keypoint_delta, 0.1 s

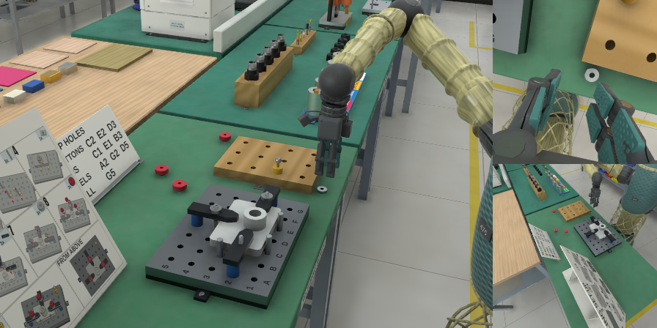R 233 714 1307, 0 100 0, 34 0 94, 44. Base. Camera 815, 1 48 88, 100 -3 0

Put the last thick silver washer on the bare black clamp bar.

R510527520503501500496500502
